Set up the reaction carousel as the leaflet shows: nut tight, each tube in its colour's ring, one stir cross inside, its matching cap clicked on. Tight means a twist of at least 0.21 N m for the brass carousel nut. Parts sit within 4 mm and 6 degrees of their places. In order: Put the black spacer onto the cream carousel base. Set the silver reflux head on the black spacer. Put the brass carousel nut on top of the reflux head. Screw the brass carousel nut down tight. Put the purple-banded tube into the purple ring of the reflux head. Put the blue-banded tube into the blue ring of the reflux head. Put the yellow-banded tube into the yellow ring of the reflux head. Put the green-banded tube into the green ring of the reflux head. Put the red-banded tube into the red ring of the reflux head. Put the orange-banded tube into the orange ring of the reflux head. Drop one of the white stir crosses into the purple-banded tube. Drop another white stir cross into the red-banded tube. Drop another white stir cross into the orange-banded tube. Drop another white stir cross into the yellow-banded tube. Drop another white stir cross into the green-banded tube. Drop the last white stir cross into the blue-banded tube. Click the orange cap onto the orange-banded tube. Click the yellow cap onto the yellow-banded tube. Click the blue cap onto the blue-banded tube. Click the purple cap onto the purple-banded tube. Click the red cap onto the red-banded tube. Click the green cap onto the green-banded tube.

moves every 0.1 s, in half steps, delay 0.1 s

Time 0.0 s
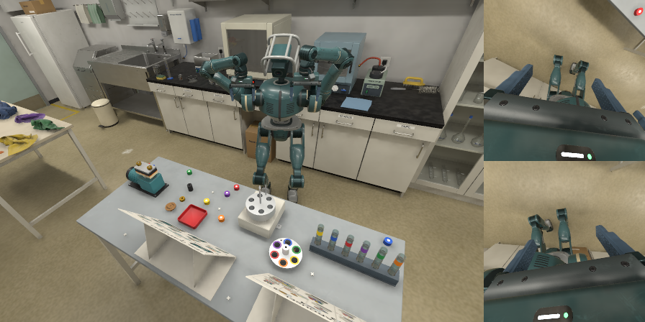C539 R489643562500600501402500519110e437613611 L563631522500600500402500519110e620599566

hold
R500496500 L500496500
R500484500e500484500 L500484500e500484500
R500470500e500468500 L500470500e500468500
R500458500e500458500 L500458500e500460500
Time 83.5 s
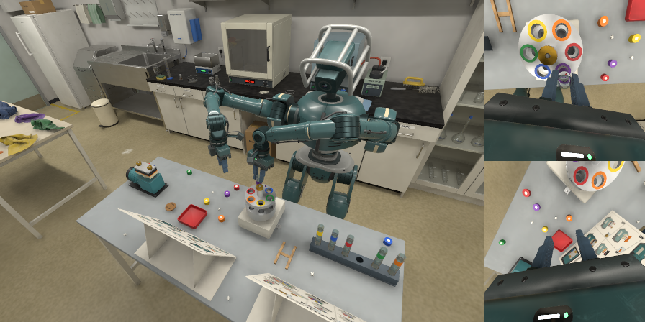C539 R467660437500600500540500409042e457613512 L502680439489599489429500570023e572605412

L500456500
L498458500e510476508
L498458500
L500458500
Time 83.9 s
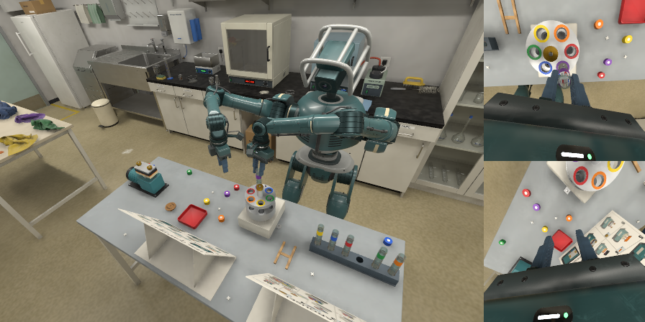C539 R467660437500600500540500409042e457612512 L502669439489599490429500570023e575599413

L500458500
L502460502
L508470508
L516482514
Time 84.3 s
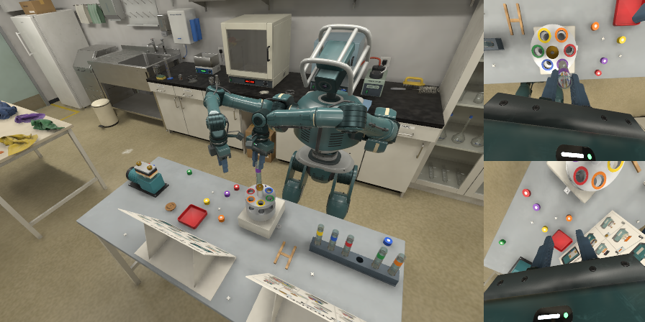C539 R467660437500600500540500409042e457613512 L502661439489599489429500570023e576597413

L512492510
L504498504
hold
hold
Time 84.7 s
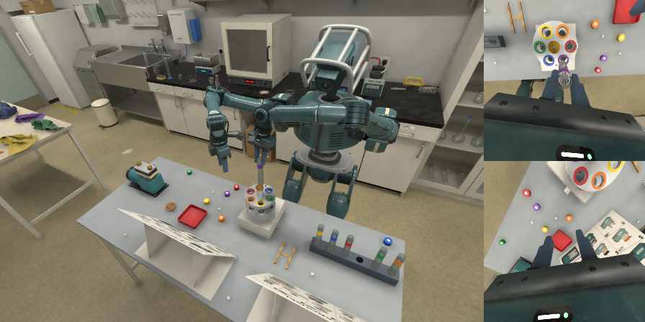C539 R467660437500600500540500409042e457613512 L504659441489599489429500570023e577595414

L492504494
L484510488
L488512490
L496512496
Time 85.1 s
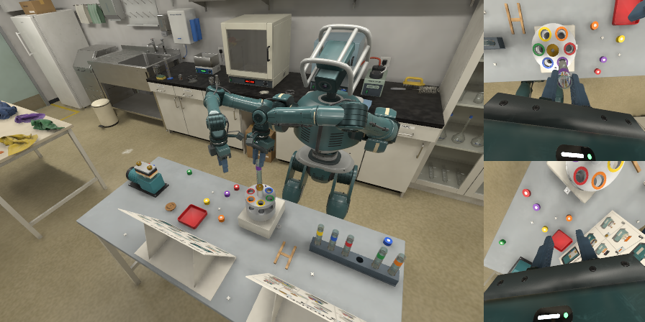C539 R467660437500600500540500409042e457613512 L502660439489599489429500570023e576596414

L500510498
L500510500
L500512500
L500516500
L500518500
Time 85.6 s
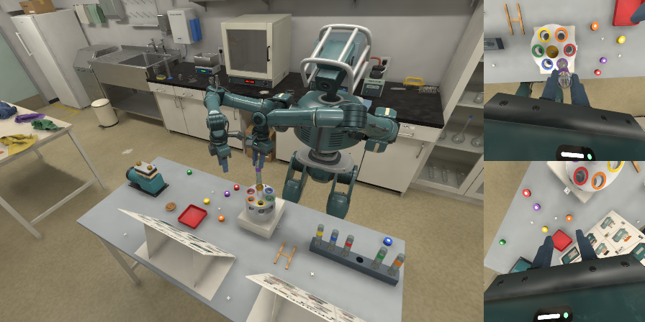C539 R467660437500600500540500409042e457612512 L502662439489599489429499570023e576597413

hold
hold
L498510502
L498502504
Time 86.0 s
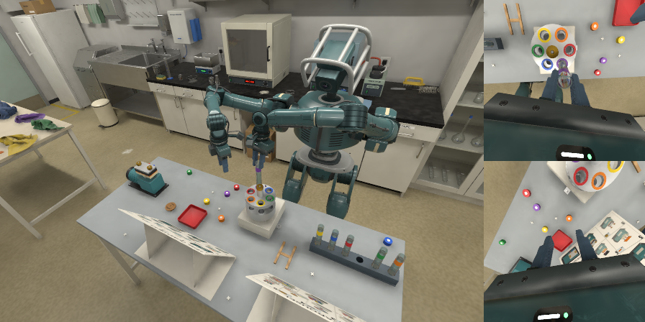C539 R467660437500600500540500409042e457613512 L502662439488599489429499570023e576597413

L498500504
hold
L500504502
L500508500
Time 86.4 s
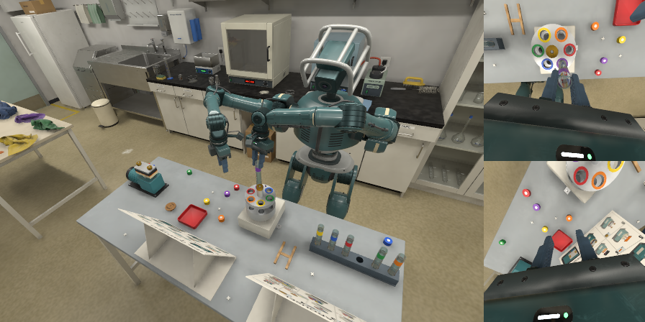C539 R467660437500600500540500408042e457613512 L502662440489599489429500570023e575597414

L500512500
L498516500
L498518502
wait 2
L500510498
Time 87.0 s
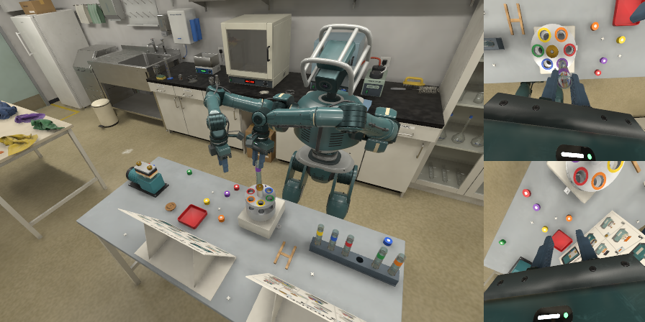C539 R467660437500600500540500409042e457612512 L502662439489599489429500570023e575597414

L502502496
hold
hold
L500502500
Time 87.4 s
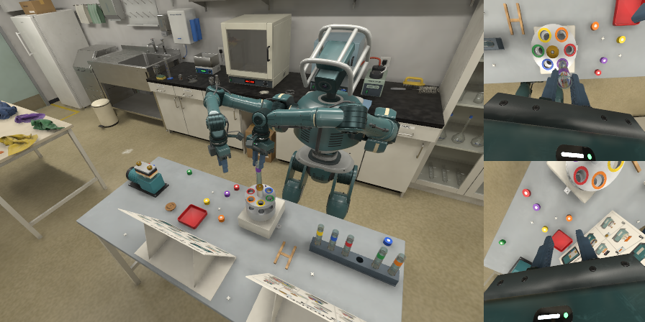C539 R467660437500600500540500408042e457613512 L502662439489599489429499570023e576597413

L500504500
L500508500
L500510500
hold
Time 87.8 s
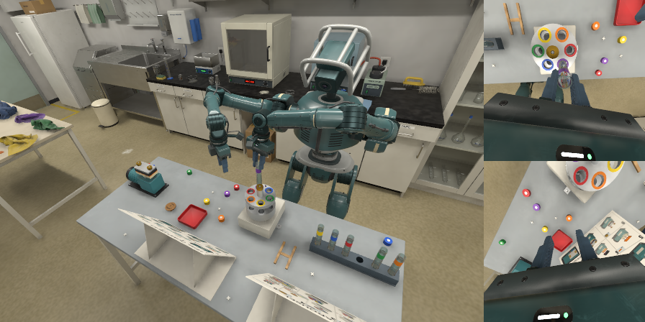C539 R467660437500600500540500408042e457613512 L502663439489599489429500570023e576598413

hold
hold
L498522500
L498542500
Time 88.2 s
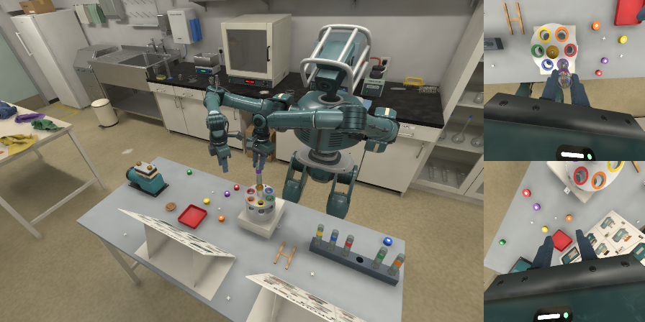C539 R467660437500600500540500409042e457612512 L502664439489599489429499570023e576598413

L498548500e492512500
L500544500
L500530500
L500518500
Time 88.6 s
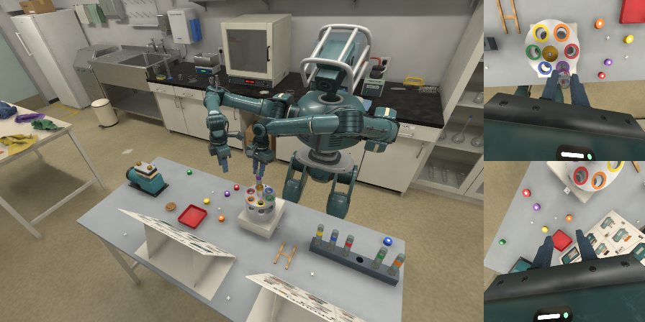C539 R467660437500600500540500409042e457612512 L502674439489599489429500570023e574601412

L500512500
L500510500
L500510500
L500510500
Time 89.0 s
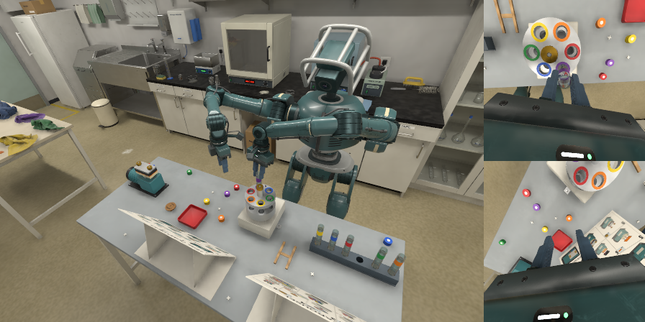C539 R467660437500600500540500409042e457612512 L502677439489599489429500570023e573602412

L500506500
hold
hold
L500514500
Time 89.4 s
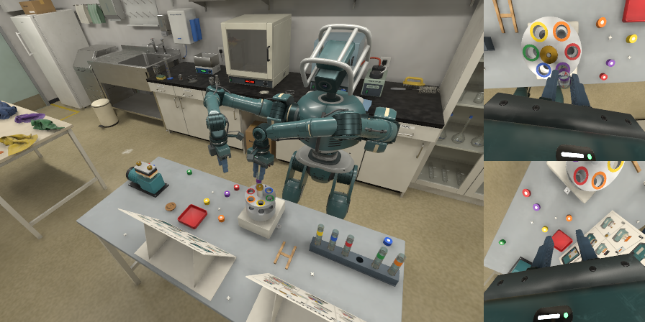C539 R467660437500600500540500409042e457612512 L502678439489599489429500570023e573603412

L500528500
L500528500
L500518500
hold
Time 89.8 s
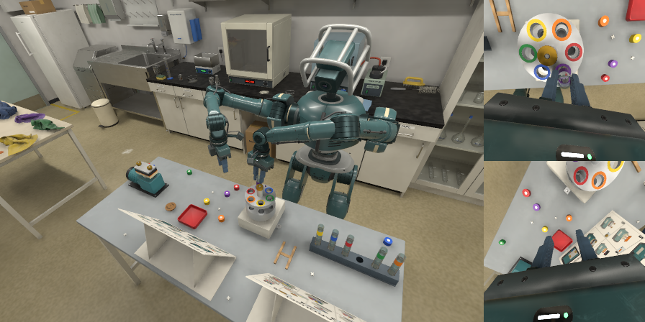C539 R467660437500600500540500409042e457612512 L502682439489599489429500570023e572605412

hold
L498508498
hold
L500506500
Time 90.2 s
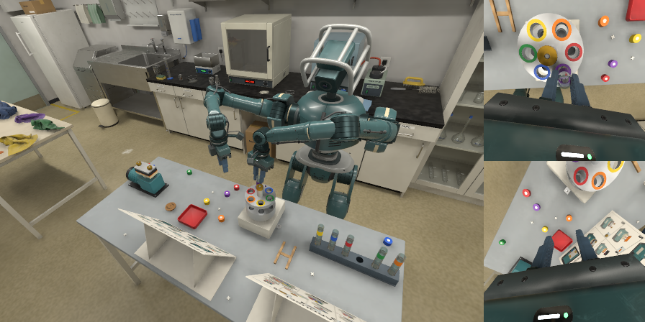C539 R467660437500600500540500409042e457612512 L502682439489599489429500570023e572605412

L500490500
L498474500
L498460498
L500456500
L500456500
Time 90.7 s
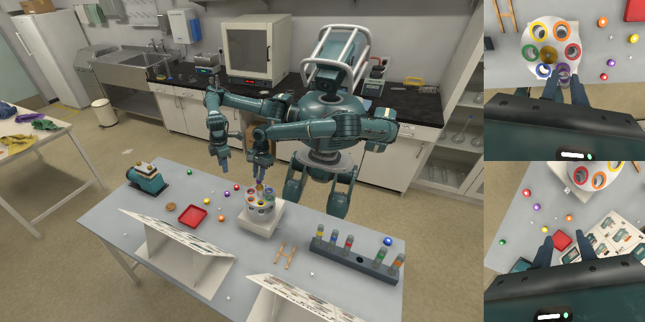C539 R467660437500600500540500408042e457612512 L502676439489599489429500570023e573602412

L500458500
L500458500
L500458500
L500458500
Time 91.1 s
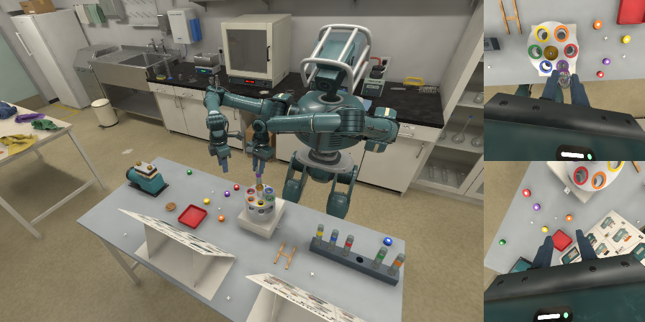C539 R467660437500600500540500409042e457612512 L502668439489599489429500570023e575600412

L500460500e508480510
L508470508
L516482516
L512492512
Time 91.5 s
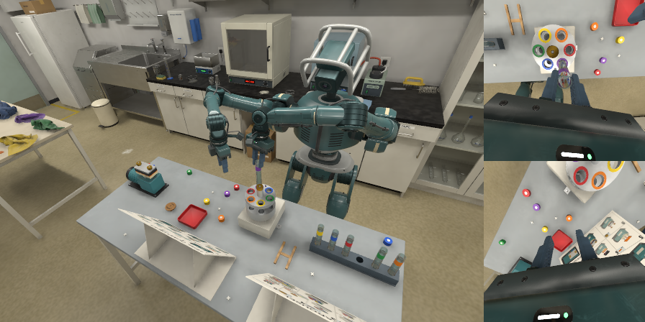C539 R467660437500600500540500409042e457612512 L503659440489599489429500570023e577595414

L504498504
hold
hold
L492506492
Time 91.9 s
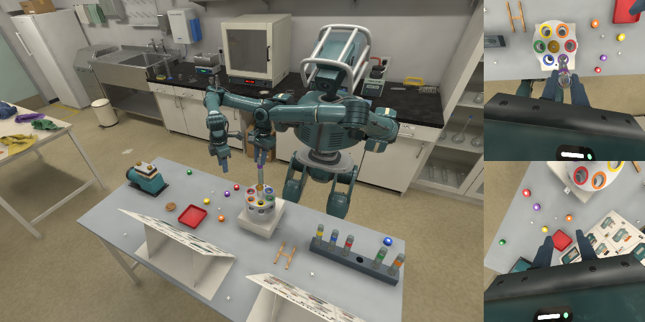C539 R467660437500600500540500409042e457612512 L504659441489599489429500570023e577595414

L486510484
L490512488
L496512496
L500512500
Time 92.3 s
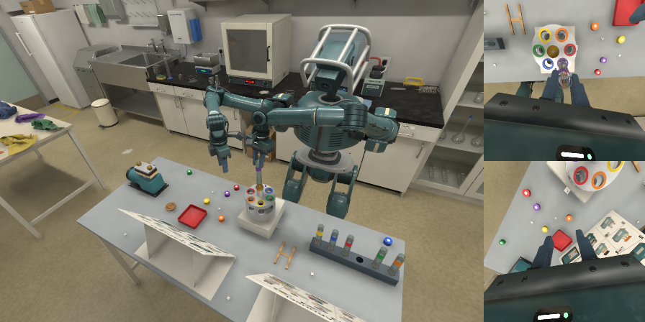C539 R467660437500600500540500409042e457612512 L502661439489599489429500570023e576596413

L500510500
L500510500
L500510500
L500506500
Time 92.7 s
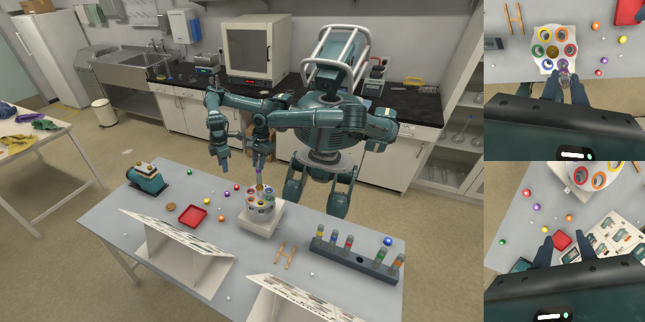C539 R467660437500600500540500409042e457612512 L502664439489599489429500570023e576598413

hold
hold
L500520500
L498540500
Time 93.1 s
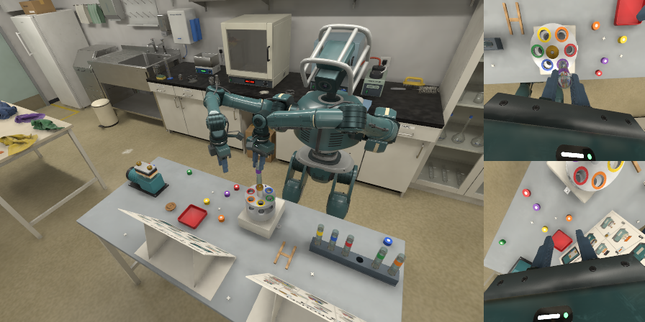C539 R467660437500600500540500409042e457612512 L502665439489599489429500570023e575598413

L498548500
L500544500
L500532500
L500518500
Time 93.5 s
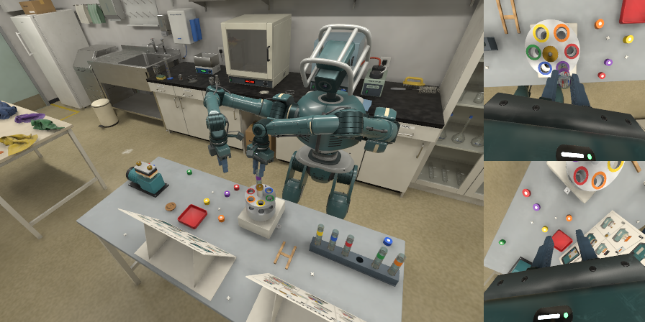C539 R467660437500600500540500409042e457612512 L502674439489599489429500570023e574601412

L500510500
L500510500
L500510500
L500510500
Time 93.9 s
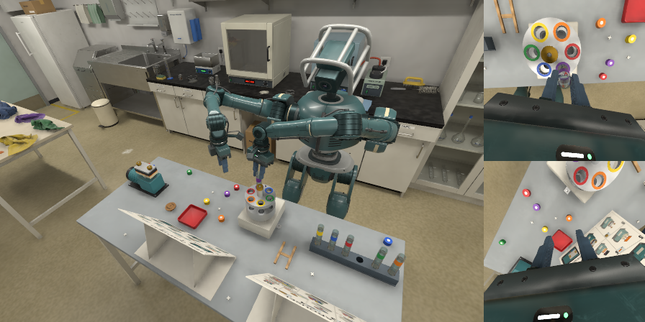C539 R467660437500600500540500409042e457612512 L502677439489599489429500570023e573603412

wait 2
L500500500
hold
L500502500
L500514500
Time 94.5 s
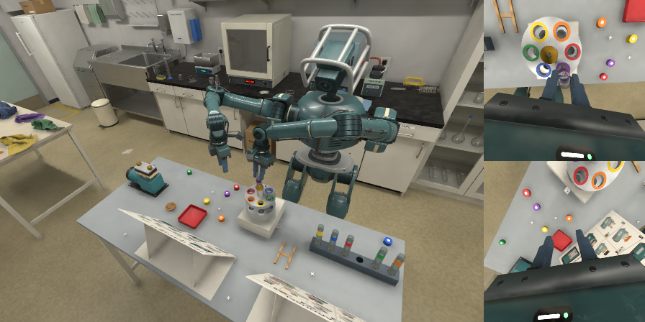C539 R467660437500600500540500409042e457612512 L502678439489599489429500570023e573603412

L500526500
L500526500
L500518500
L500508500
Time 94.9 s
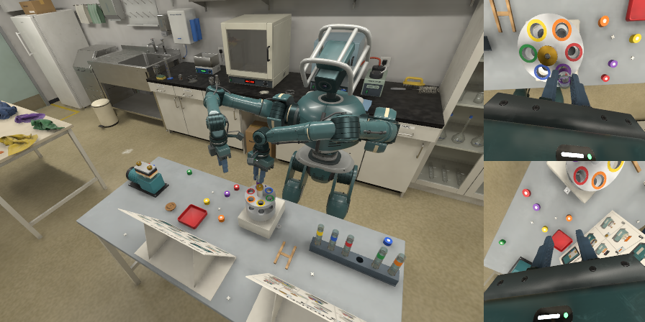C539 R467660437500600500540500409042e457612512 L502682439489599489429500570023e572605411

hold
hold
L500490500
L500472500e508482504
L498460500
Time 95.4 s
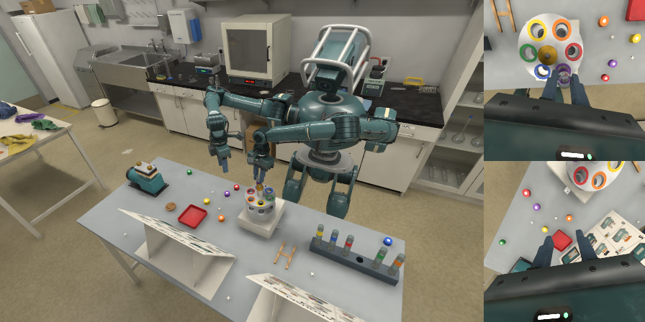C539 R467660437500600500540500409042e457613512 L502681439489599489429500570023e572605411

L500456500
L500456500
L500458500
L500458500
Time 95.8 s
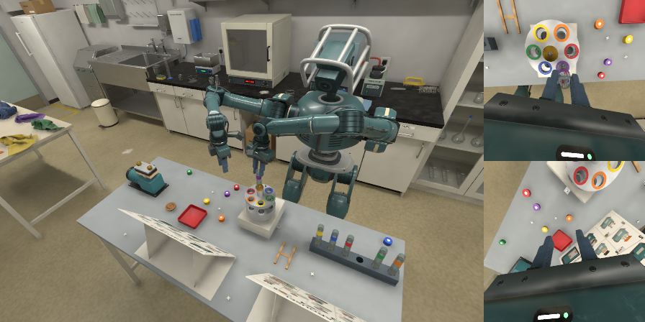C539 R467660437500600500540500409042e457612512 L502670439489599489429500570023e574600412

L498458500
L500458500
L502460500
L508470508
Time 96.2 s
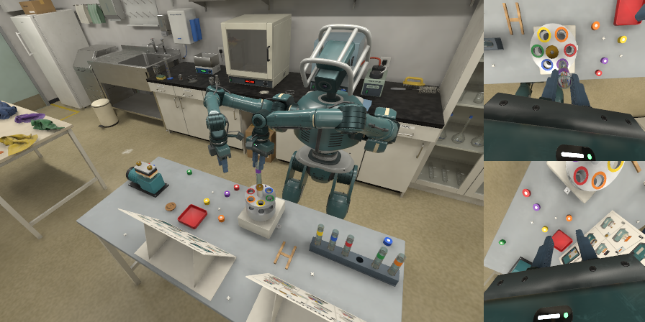C539 R467660437500600500540500409042e457612512 L502662439489599489429500570023e575598413

L516482516
L512492512
L504498504
hold
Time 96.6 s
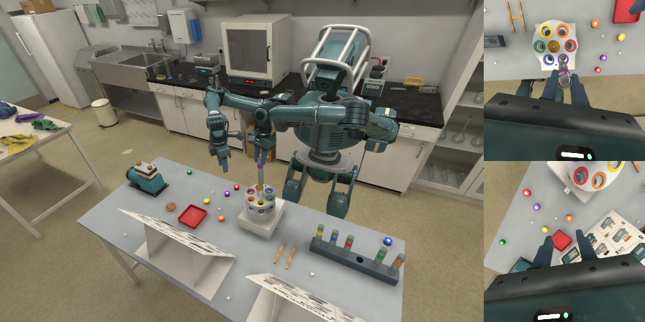C539 R467660437500600500540500409042e457612512 L504659441489599489429500570023e577595413

hold
L492502492
L486504486
L490506490
L496510498
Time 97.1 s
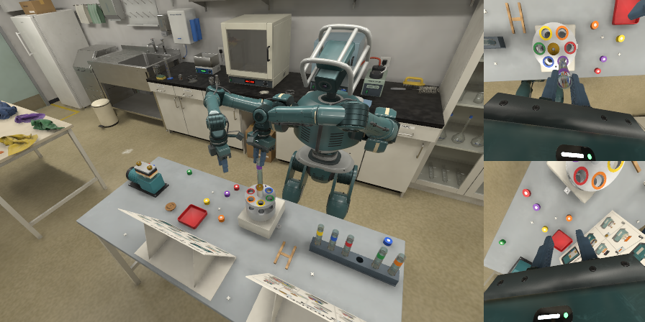C539 R467660437500600500540500409042e457612512 L503659440489599489429500570023e577596413

L500510500
L500510500
L500510500
L500512500
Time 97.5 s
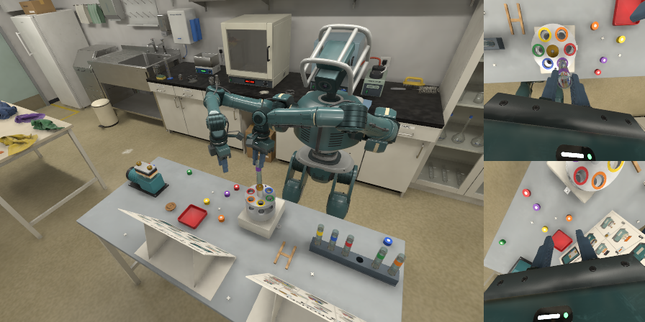C539 R467660437500600500540500409042e457612512 L502662439489599489429500570023e576597413

hold
hold
hold
L502502500
L502494502
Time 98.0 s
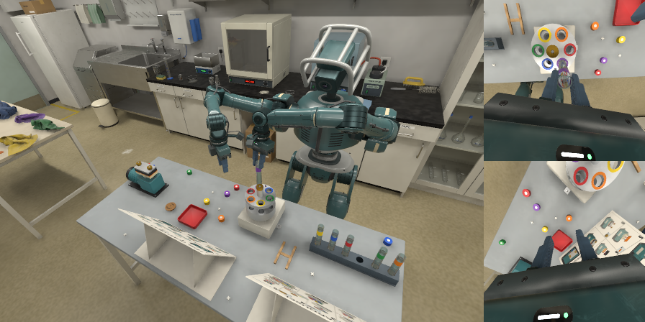C539 R467660437500600500540500409042e457612512 L502662439489599489429499570023e576597413

hold
hold
L500502500
L500506498e502496502
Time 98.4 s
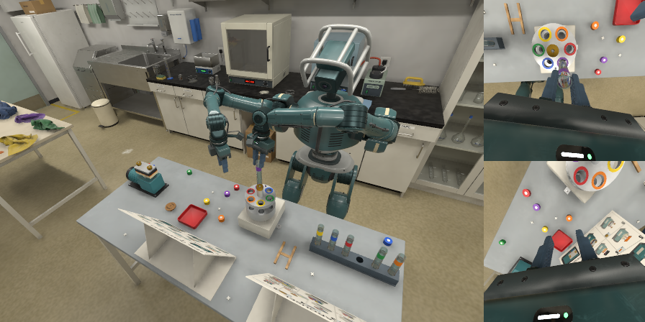C539 R467660437500600500540500408042e457613512 L503661440489599489429500570023e576597413

L500508500
L500510502
hold
hold
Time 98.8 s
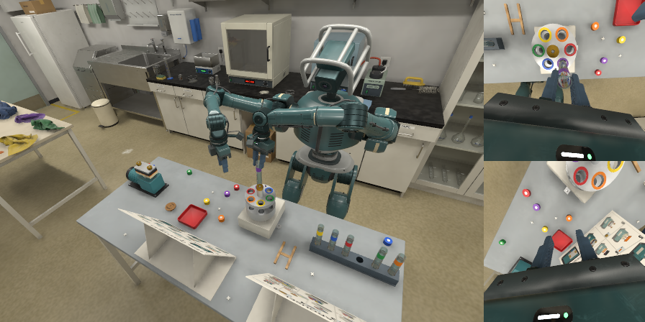C539 R467660437500600500540500409042e457612512 L503662439489599489429500570023e576596413

L498502500
L498494500
hold
L498496500
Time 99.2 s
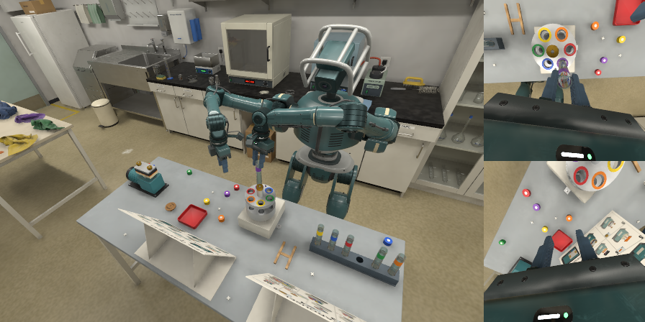C539 R467660437500600500540500409042e457613512 L502661439489599489429500570023e576597414

L500500500
L500506500
L500510500
L500510500
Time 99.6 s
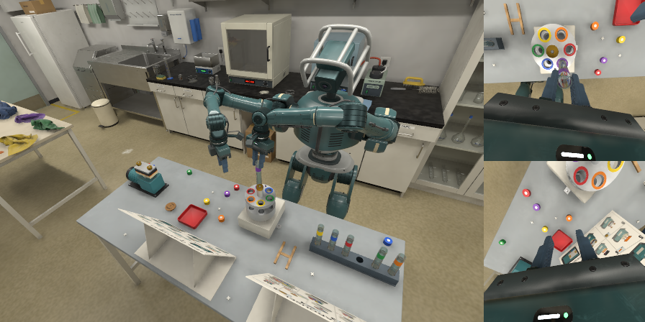C539 R467660437500600500540500409042e457612512 L502662439489599489429500570023e576597413

L500510500
hold
hold
L500502502
L500494502
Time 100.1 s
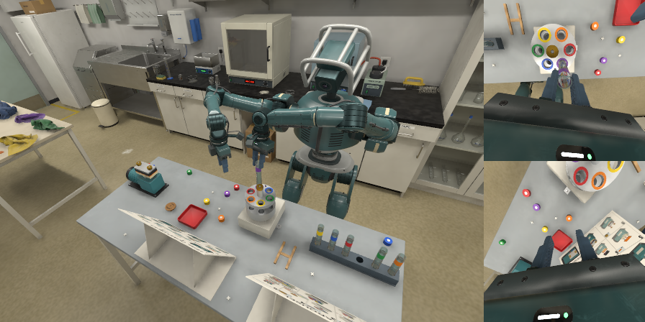C539 R467660437500600500540500409042e457612512 L502662439489599489429499570023e576597413

hold
L500496502
L500502500
L500506500
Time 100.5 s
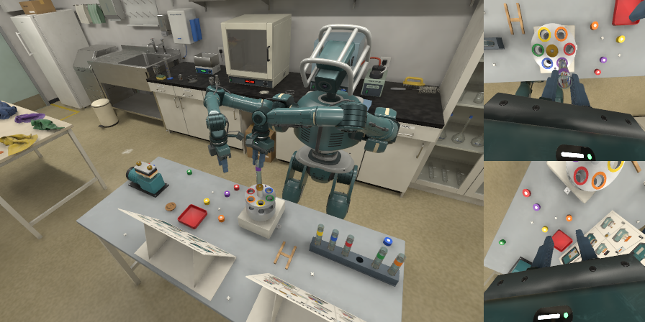C539 R467660437500600500540500408042e457613512 L502661440489599489429500570023e576597414

L500510500
L500510502
L500510502
hold
